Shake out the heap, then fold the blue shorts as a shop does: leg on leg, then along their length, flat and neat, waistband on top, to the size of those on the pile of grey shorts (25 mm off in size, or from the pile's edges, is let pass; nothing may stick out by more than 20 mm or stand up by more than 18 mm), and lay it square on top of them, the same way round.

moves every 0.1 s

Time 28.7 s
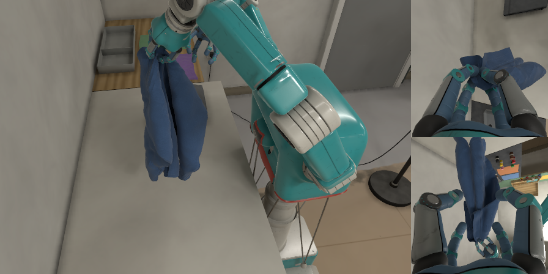C543 R501627480478552417553435445066t500460623i539500623m500539623r461500623e546622584 L476589414454577545570500572003t500507624i509500624m500490625r489500624e548590357

R500491494493495502500 L504499500500514500500
R500491491494495502500 L504498501500514500500
R500492488494495502500 L505499501500514500500
R500492485494495502500 L504499500500513500500
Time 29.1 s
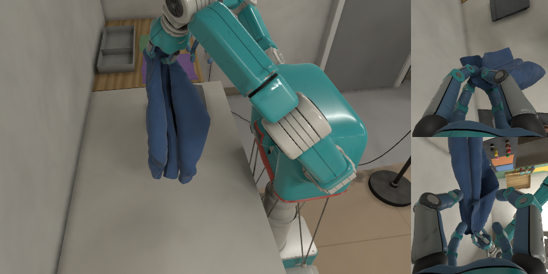C543 R500624475483543411558432456066t500460623i539500623m500539623r461500623e544621583 L478589415464577553583500556003t500507624i509500624m500490625r489500624e545593356

R501493483494495502500 L504499500500513500500
R501493482494495502500 L504499500500513500500
R500493482494496502500 L504499500500513500500
R499493481494496502500 L504498501500513500500e495503504
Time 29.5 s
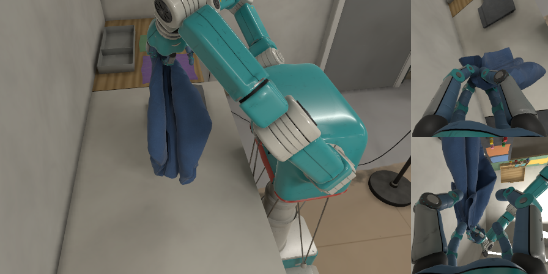C543 R500621467488535407563430466066t500460623i539500623m500539623r461500623e540619580 L479590415475577559592500539003t500507624i509500624m500490625r489500624e541595356

R500494481494496502500 L504499501500512500500e496502505
R500493481494496502500 L504498500500512500500
R500493481495496502500 L504499500500512500500
R500494481495496502500e486494488 L504498501500511500500
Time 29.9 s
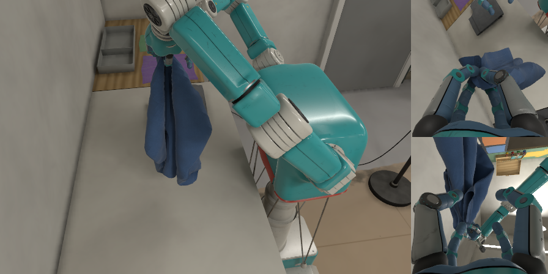C543 R500619459493527404567430475066t500460623i539500623m500539623r461500623e534616576 L481590415486577563597500523003t500507624i509500624m500490625r489500624e538596359

R501495481495495502500e486495488 L504499500500511501500
R501495481495496502500e484498488 L504498500500511501500
R500494482495496502500 L503498500500510500500
R500494483495496501500 L503499501500510500500
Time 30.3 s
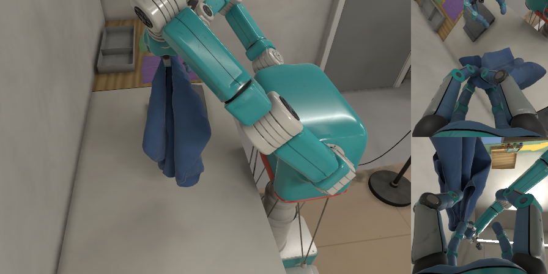C543 R499617451499520402570430485066t500460623i539500623m500539623r461500623e527615571 L482590415495577564600500508003t500507624i509500624m500490625r489500624e535597363

R501495485496497501500 L503499501500509500500
R501496490 L503499500500506500500
hold
hold
hold
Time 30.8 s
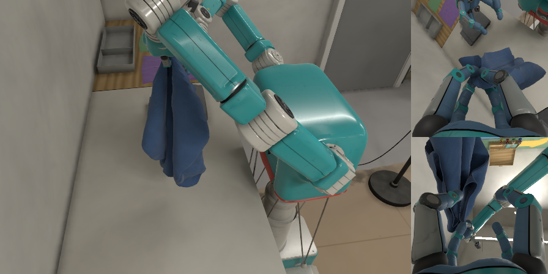C543 R499616447500517402571430488066t500460623i539500623m500539623r461500623e523615568 L483590415500577564600500501003t500507624i509500624m500490625r489500624e534598365

hold
R501499500
hold
hold
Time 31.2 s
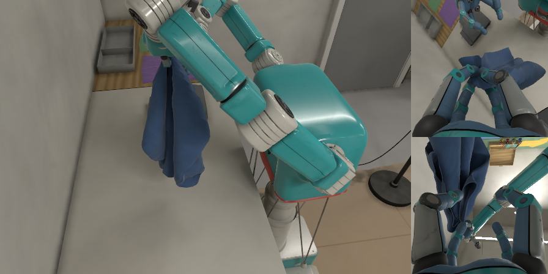C543 R499616447500517402571430488066t500460623i539500623m500539623r461500623e523615568 L483590415500577564600500501003t500507624i509500624m500490625r489500624e534598365

hold
hold
hold
hold
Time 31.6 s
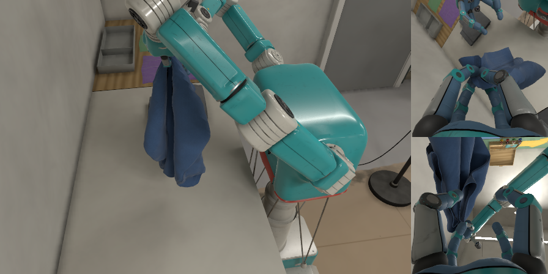C543 R499616447500517402571430488066t500460623i539500623m500539623r461500623e523615568 L483590415500577564600500501003t500507624i509500624m500490625r489500624e534598365

hold
hold
hold
hold
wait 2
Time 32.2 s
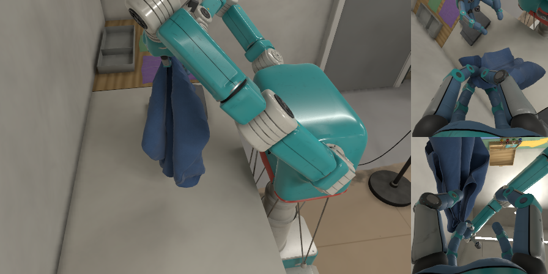C543 R499616447500517402571430488066t500460623i539500623m500539623r461500623e523615568 L483590415500577564600500501003t500507624i509500624m500490625r489500624e534598365

hold
hold
hold
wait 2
R499499495501500498500t500496500i504500500m500504500r496500500
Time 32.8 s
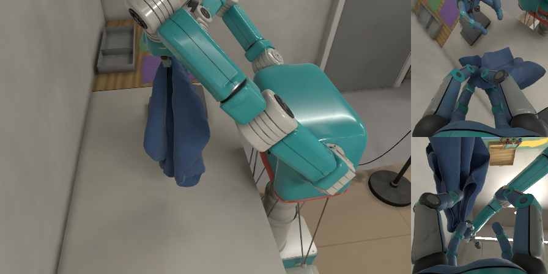C543 R499616447500517402570430488066t500460623i539500623m500539623r461500623e523615568 L483590415500577564600500501003t500507624i509500624m500490625r489500624e534598365

R496499489503501495500t500492500i508500500m500508500r492500500
R494499485504502494500
R493499484505502493500
R494499484505502492500
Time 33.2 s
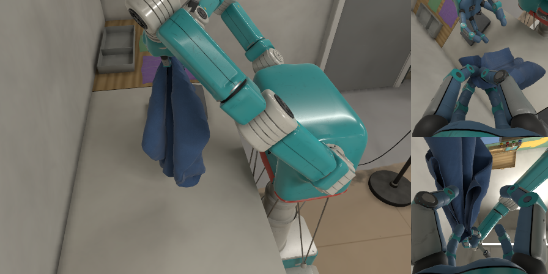C543 R496616441500524403563424482081t500453623i547500623m500547623r453500623e521610562 L483590415500577564600500501003t500507624i509500624m500490625r489500624e534598365

R494499484505502492500
R495499483505502492500
R496500482505502493500
R497501482504502494500
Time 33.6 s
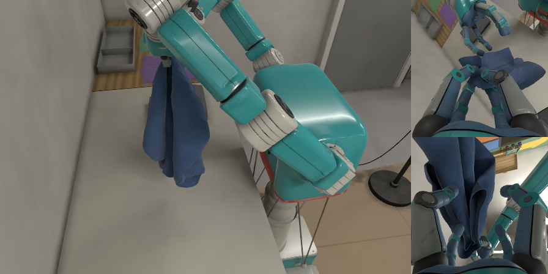C543 R493617433501531405553419474081t500452623i547500623m500547623r453500623e519605553 L483590415500577564600500501003t500507624i509500624m500490625r489500624e534598365

R499502482
R500503482
R501504483500500500500
R501504484
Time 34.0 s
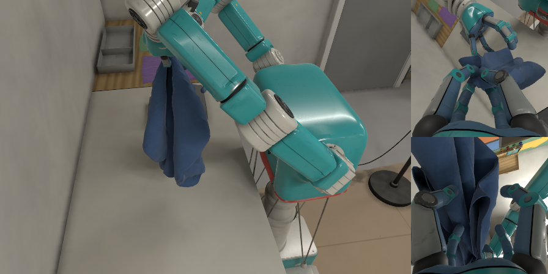C543 R493619426501532405551418473081t500452623i547500623m500547623r453500623e517602546 L483590415500577564600500501003t500507624i509500624m500491625r489500624e534598365

R502504484
R502504485
R502504487
R502502492
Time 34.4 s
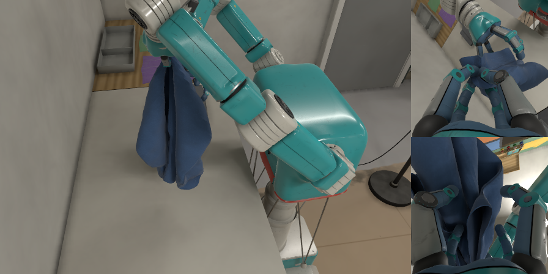C543 R493621420501532405551419473081t500452623i547500623m500547623r452500623e514602540 L483590415500577564600500501003t500507624i509500624m500491625r489500624e534598365

hold
hold
hold
hold
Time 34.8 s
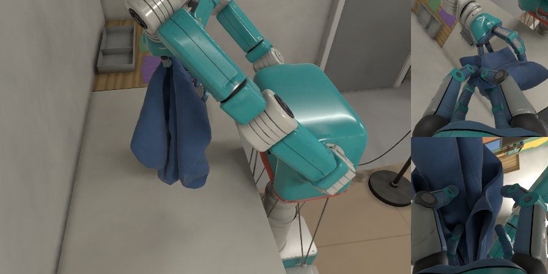C543 R493621419501531405551418473081t500452623i547500623m500547623r452500623e514602539 L483590415500577564600500501003t500507624i509500624m500491625r489500624e534598365

hold
hold
hold
hold
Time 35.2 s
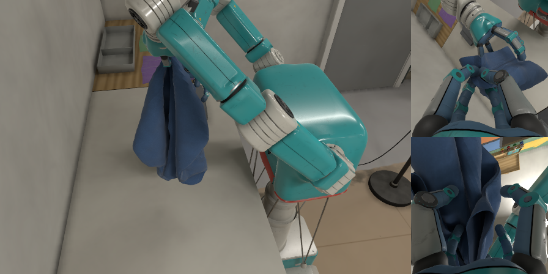C543 R493621419501531405551419473081t500452623i547500623m500547623r452500623e514602540 L483590415500577564600500501003t500507624i509500624m500491625r489500624e534598365

hold
Rr499500500
hold
hold
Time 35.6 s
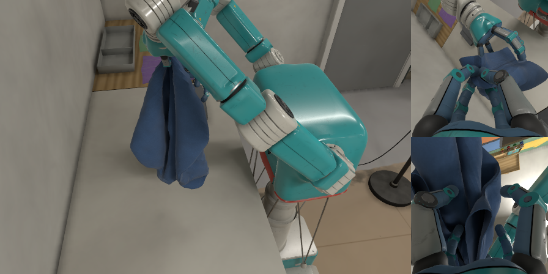C543 R493621419501531405551419473081t500452623i547500623m500547623r452500623e514602540 L483590415500577564600500501003t500507624i509500624m500491625r489500624e534598365

hold
hold
Rr501500500
hold
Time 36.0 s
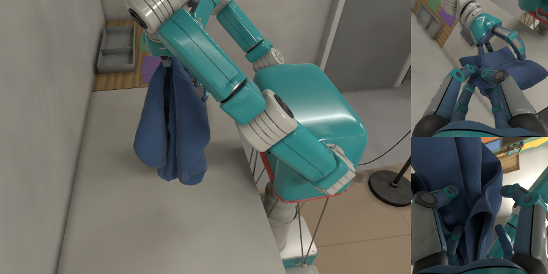C543 R493621419501531405551418473081t500452623i547500623m500547623r452500623e514602540 L483590415500577564600500501003t500507624i509500624m500491625r489500624e534598365

hold
hold
hold
hold
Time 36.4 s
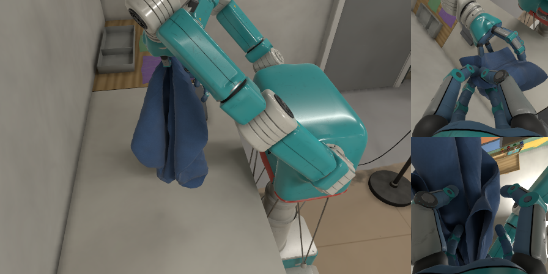C543 R493621419501531405551418473081t500452623i547500623m500547623r452500623e514602540 L483590415500577564600500501003t500507624i509500624m500491625r489500624e534598365

hold
hold
hold
hold
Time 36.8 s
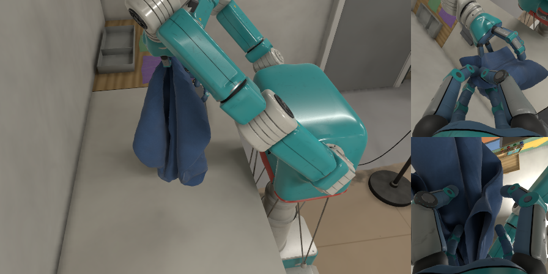C543 R493621419501531405551418473081t500452623i547500623m500547623r452500623e514602540 L483590415500577564600500501003t500507624i509500624m500491625r489500624e534598365

Rr501500500
hold
hold
Rr501500500
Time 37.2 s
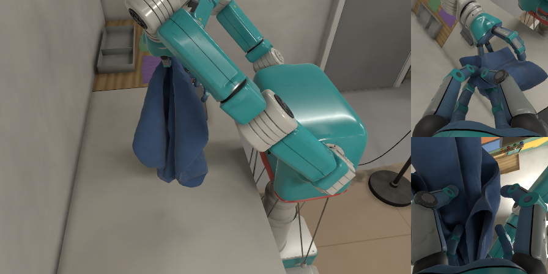C543 R493621419501531405551418473081t500452623i547500623m500547623r452500623e514602540 L483590415500577564600500501003t500507624i509500624m500491625r489500624e534598365

hold
hold
hold
Rr501500500
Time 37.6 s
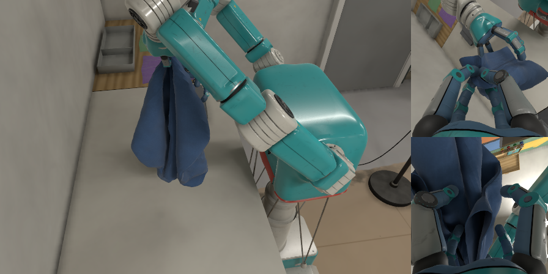C543 R493621419501531405551419473081t500452623i547500623m500547623r452500623e514602540 L483590415500577564600500501003t500507624i509500624m500491625r489500624e534598365

hold
hold
hold
Rr501500500
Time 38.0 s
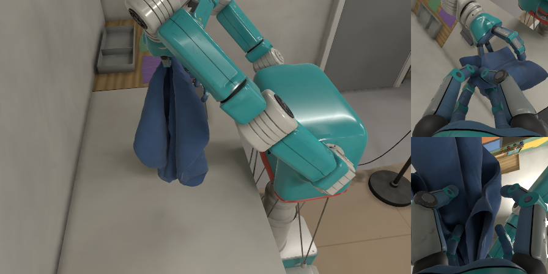C543 R493621419501531405551419473081t500452623i547500623m500547623r452500623e514602540 L483590415500577564600500501003t500507624i509500624m500491625r489500624e534598365

hold
Rt500502500i499500500m500499500r503500500
Rt500505500i495500500m500495500r505500500
Rr505500500
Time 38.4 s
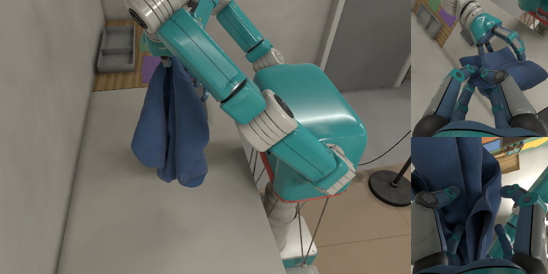C543 R493621419501531405551418473076t500455623i545500623m500545623r455500623e514602540 L483590415500577564600500501003t500507624i509500624m500491625r489500624e534598365

Rt500505500i495500500m500495500r505500500
Rt500505500i495500500m500495500r505500500
Rt500505500i495500500m500495500r505500500
Rt500505500i495500500m500495500r505500500
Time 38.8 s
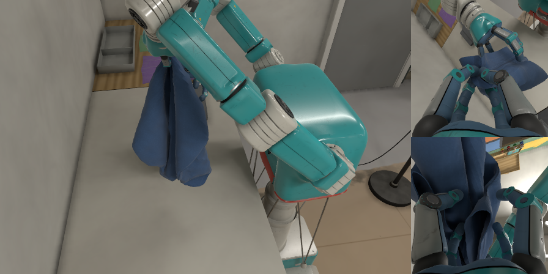C543 R493621419501531405551418473065t500461623i539500623m500539623r460500623e514602540 L483590415500577564600500501003t500507624i509500624m500491625r489500624e534598365

Rt500505500i495500500m500495500r505500500
Rt500505500i495500500m500495500r505500500
Rt500505500i495500500m500495500r505500500
Rt500505500i495500500m500495500r505500500
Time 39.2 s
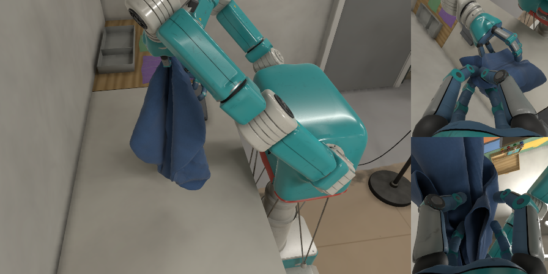C543 R493621419501531405551418473054t500467623i534500623m500534623r464500623e514602540 L483590415500577564600500501003t500507624i509500624m500491625r489500624e534598365

Rt500505500i494500500m500494500r505500500
Rt500505500i495500500m500494500r505500500
Rt500505500i494500500m500494500r505500500
Rt500505500i494500500m500494500r505500500
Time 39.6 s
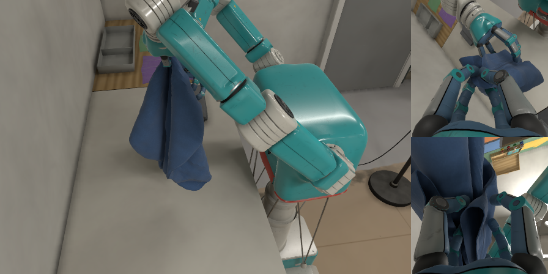C543 R493621419501531405551418473041t500473623i528500623m500528623r469500623e514602540 L483590415500577564600500501003t500507624i509500624m500491625r489500624e534598365

Rt500505500i494500500m500494500r505500500
Rt500505500i494500500m500494500r505500500
Rt500505500i494500500m500494500r505500500
Rt500505500i494500500m500494500r505500500
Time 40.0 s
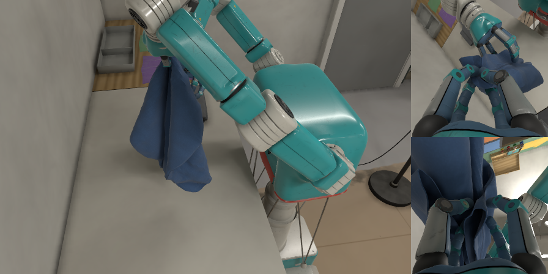C543 R493621419501531405551418473029t500479623i521500624m500521624r474500623e514602540 L483590415500577564600500501003t500507624i509500624m500491625r489500624e534598365

Rt500505500i494500500m500494500r505500500
Rt500505500i494500500m500494500r505500500
Rt500505500i494500500m500494500r505500500
Rt500505500i494500499m500494499r505500500
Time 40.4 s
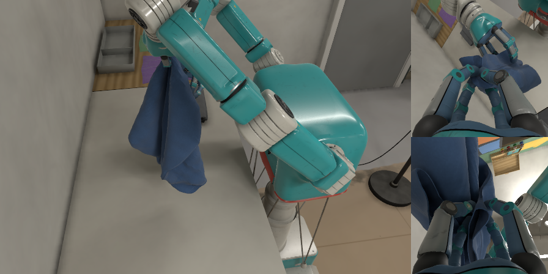C543 R493621419501531405551418473016t500485623i515500624m500515624r480500623e514602540 L483590415500577564600500501003t500507624i509500624m500491625r489500624e534598365

Rt500505500i493500499m500494499r505500500
Rt500505500i494500500m500494500r505500500
Rt500505500i495500500m500495500r505500500
Rt500505500i494500500m500495500r505500500
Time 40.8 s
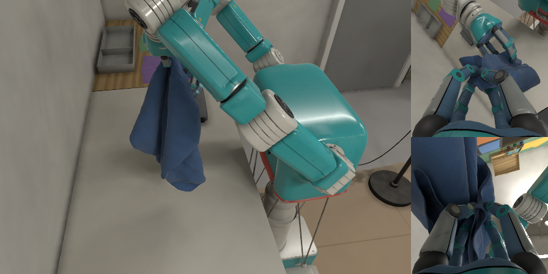C543 R493621419501531405551418473006t500489624i511500625m500509624r485500623e514602540 L483590415500577564600500501003t500507624i509500624m500491625r489500624e534598365

Rt500506500i492500499m500494500r506500500
Rt500507499i491500500m500493501r506500500
Rt500503498i494500498m500492501r507500499
Ri495500496m500491499r508500498
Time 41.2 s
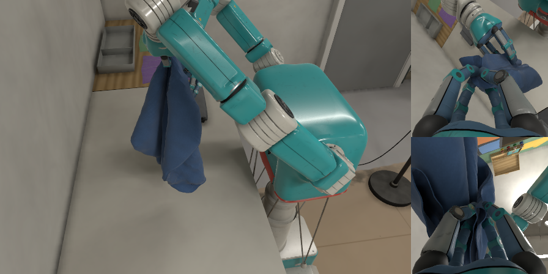C543 R493621419501531405551418473004t500490625i510500627m500507628r487500625e514602540 L483590415500577564600500501003t500507624i509500624m500491625r489500624e534598365

Rm500493498r509500498
Rt500507497i489500495m500490495r508500496
Rt500518490i472500483m500473482r524500484
Rt500527481i460500468m500459465r536500470
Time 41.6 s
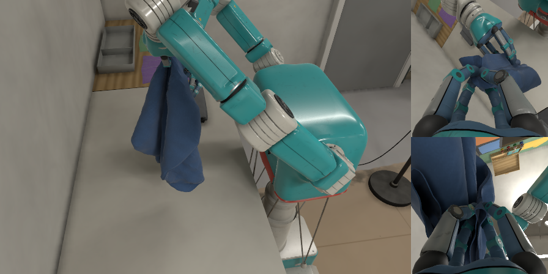C543 R493621419501531405551418473002t500491624i509500626m500506627r488500625e514602540 L483590415500577564600500501003t500507624i509500624m500491625r489500624e534598365

Rt500532475i456500457m500454454r541500461
Rm500455455
Rt500531475
hold
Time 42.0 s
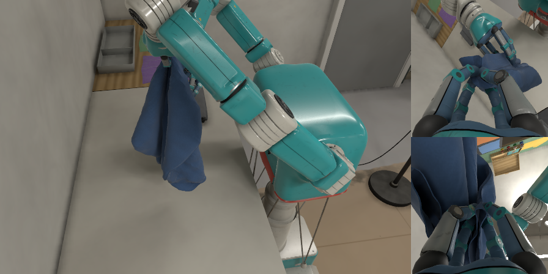C543 R493621419501531405551418473001t500491624i509500625m500505627r489500624e514602540 L483590415500577564600500501003t500507624i509500624m500491625r489500624e534598365

hold
hold
hold
hold
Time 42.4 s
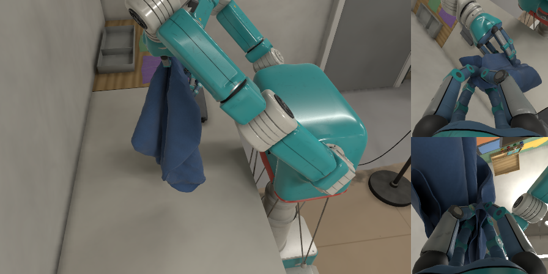C543 R493621419501531405551418473001t500491624i509500625m500505627r489500624e514602540 L483590415500577564600500501003t500507624i509500624m500491625r489500624e534598365

hold
hold
hold
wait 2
R501498501501500500500
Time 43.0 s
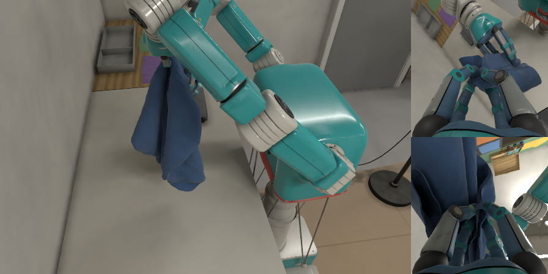C543 R493621419501531405551418473001t500491624i509500625m500505627r489500624e514602540 L483590415500577564600500501003t500507624i509500624m500491625r489500624e534598365

R500495505503501502500 L501499500
R499491508506502505500 L501500500
R500489510508502507500 L502501499
R500488511509502508500 L502501499
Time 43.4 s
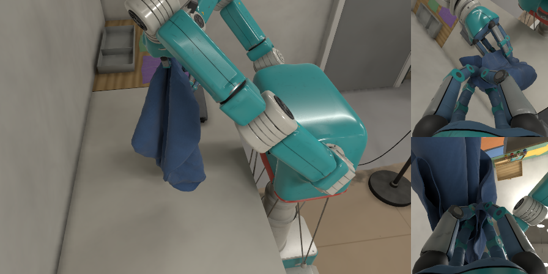C543 R492619422497539408555424466001t500491624i509500625m500505627r489500624e520597540 L483591415500577564600500501003t500507624i509500624m500491625r489500624e534599364

R498487512509502508500 L501501499
R498486513510502508500 L501502500
R498486513510503508500 L501502500
R498486512511503509500 L501502499
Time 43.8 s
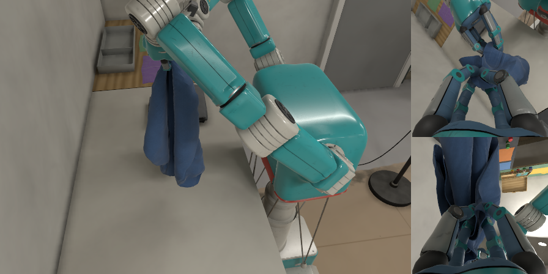C543 R491614428489551414562437454000t500491624i509500625m500505627r489500624e528590539 L482593415500577564600500501003t500507624i509500624m500491625r489500624e534599362

R498485512511503509500 L501502499
R498484512511502509500 L500502499
R498483512511502509500e510493496 L500502499
R497482511511503509500e506496496 L501502499
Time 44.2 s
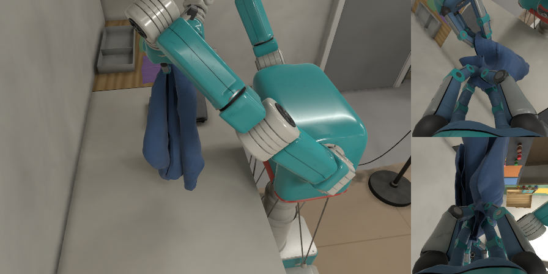C543 R489608433478562424568454443000t500491624i509500625m500505627r489500624e535586537 L482594415500577564600500501003t500507624i509500624m500491625r489500624e534600360

R496480511511503509500e504496494 L501503500
R496479510511503509500e503496492 L501503500
R496478509510503509500e502497490 L501502499
R495478509510502509500e500497489 L501502499
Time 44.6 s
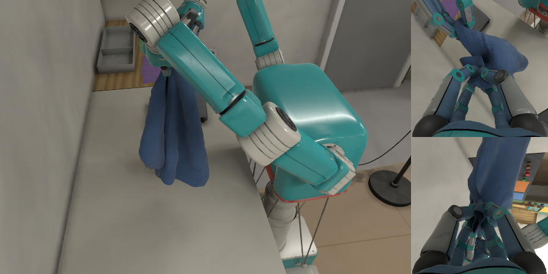C543 R487600438467569436570473434000t500491624i509500625m500505627r489500624e536584534 L482596415500577564600500501003t500507624i509500624m500490625r489500624e534601358

R495478509510502509500e499498488 L500502499
R495479508510502508500e498498487 L501502499
R495479507509502508500e498498487 L501502499
R495479507509502508500e498498487 L501501499
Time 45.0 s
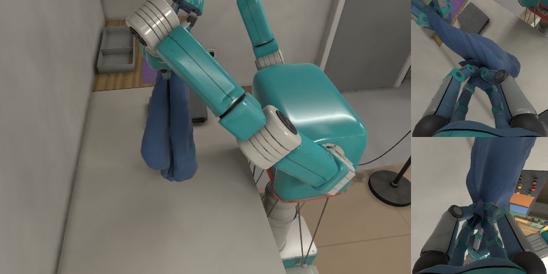C543 R484592441457573448571492430000t500491624i509500625m500505627r489500624e535584528 L482598414500576564600500501003t500507624i509500624m500490625r489500625e534601357

R496480508508503507500e497499487 L500502499500500500500
R496481508507503506500e497500489 L500503498
R497486507504502504500
hold
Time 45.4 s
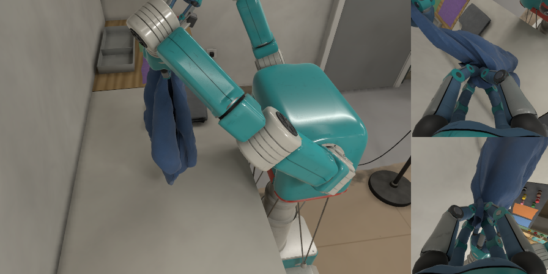C543 R482587443450575457569505428000t500491624i508500625m500505627r489500624e534583522 L482598415499576565600500501003t500507624i509500624m500490625r489500625e534601356

Ri457500458
hold
hold
L501503494t500470476i461500462
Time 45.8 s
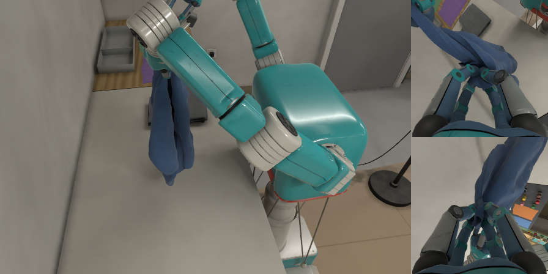C543 R482587443450575458569506428000t500491624i508500625m500505627r489500624e534583522 L482598415499575566600500501003t500507624i509500624m500490625r489500625e534601356

Lt500478483i470500473m500531473r532500473
Lt500502496i497500493m500504493r505500493
Lt500529500i528500499m500473499r475500499
Lt500533500i534500500m500466499r468500499
